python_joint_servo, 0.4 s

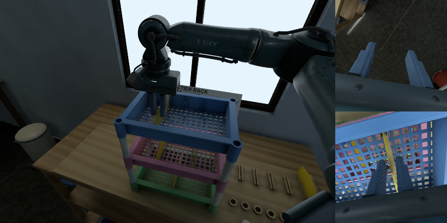R joints 104 36 -91 96 -78 95 -83, 470 -145 387, 0 0 -100, 60 80 0, 16. L joints 126 65 -114 113 -73 93 -65, 401 303 392, 1 0 -100, -94 35 -1, 50. Torso joints 483. Base. Head -22 37. Camera 110 -32 665, 75 -29 -60, -37 -93 0
right.servo_j([1.817, 0.627, -1.596, 1.673, -1.361, 1.667, -1.440])
right.gripper.move(0.016)
left.servo_j([2.202, 1.129, -1.988, 1.969, -1.281, 1.618, -1.140])
left.gripper.move(0.050)
torso.move(0.483)
base.move(0.000, 0.000, 0.000)
head.move(-0.376, 0.640)

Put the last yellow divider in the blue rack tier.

right.servo_j([1.865, 0.653, -1.562, 1.643, -1.323, 1.737, -1.482])
right.gripper.move(0.050)
left.servo_j([2.202, 1.127, -1.988, 1.969, -1.280, 1.618, -1.139])
